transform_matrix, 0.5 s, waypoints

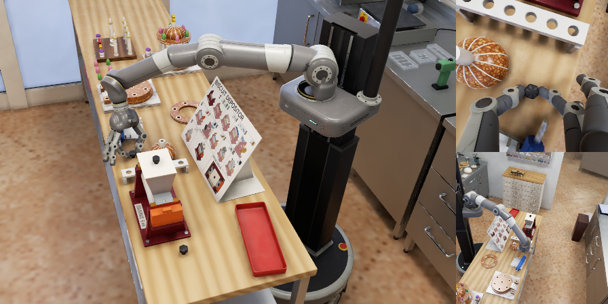R 591 -431 29, 5 37 -93, 99 -15 0, 23, tips 0 -25 175, 30 94 176, 0 21 178, -30 99 175. Base. Camera 1413 928 1333, -54 -55 -64, -74 67 5
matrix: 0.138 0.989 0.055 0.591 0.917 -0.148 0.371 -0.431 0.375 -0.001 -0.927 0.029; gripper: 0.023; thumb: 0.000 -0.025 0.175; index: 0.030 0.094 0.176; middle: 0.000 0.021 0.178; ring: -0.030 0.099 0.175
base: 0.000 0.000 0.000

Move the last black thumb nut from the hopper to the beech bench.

matrix: 0.137 0.989 0.055 0.591 0.917 -0.148 0.370 -0.430 0.374 0.000 -0.927 0.031; gripper: 0.028; thumb: 0.000 -0.028 0.175; middle: 0.000 0.024 0.178
